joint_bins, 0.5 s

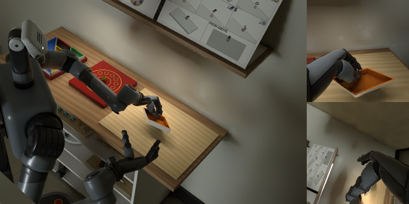R joints -30 18 54 140 -77 62 -113, 355 -317 406, 53 84 13, 82 -48 -31, 96, tips 17 -13 122, 29 106 123, 6 107 125, -18 107 121. L joints 46 37 -67 102 10 -72 128, 632 18 95, 33 -44 -84, -79 -61 1, 0, tips 16 -41 123, 24 -54 124, 6 -54 124, -13 -40 60. Torso joints 660. Base. Camera -78 -1035 1399, 39 61 -69, 89 -44 12

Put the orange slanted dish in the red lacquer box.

128 128 128 128 128 128 128 255 128 128 128 128 128 128 128 128 128 128 128 128 128 88 130 104 113 49 187 0 128 128 128 128 128 128 128 128 128 128 127 127 128 128 128 128
